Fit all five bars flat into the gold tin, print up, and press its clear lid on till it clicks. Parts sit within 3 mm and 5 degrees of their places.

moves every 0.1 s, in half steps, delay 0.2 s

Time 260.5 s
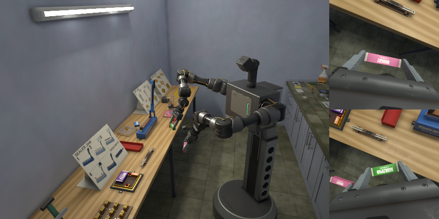C524 R503715648454587484467500594075e530632718 L525733601449586507513500599101e577663542

R497502504 L497500504 B477498544
B481499536
B487499524
R500500502 B493499513
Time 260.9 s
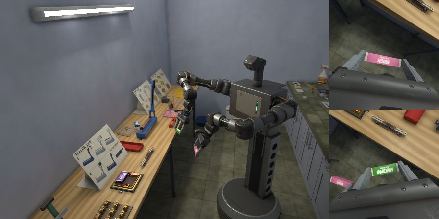C524 R514715630457587477453500588075e530632702 L542733586448586499498500600101e605663535

R497500504 L497500504 B499499505
B507499498
R498502502500502500500 B516499495
B525499493
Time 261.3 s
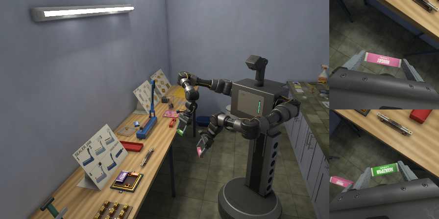C524 R516715627457587476450500587075e530632698 L546732584448586497495500600101e613663535

R496502497 B534499492
B542499490
B549499487
B555499483
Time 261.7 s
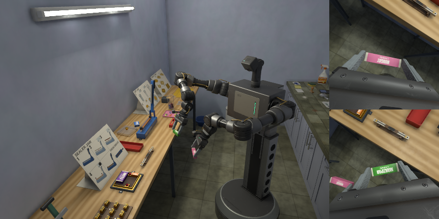C524 R506715627456587478454500589075e524632697 L534732583448586499498500600101e601663532

B561499481
B566499478
R498502500 B569499476
L498502500 B571499475
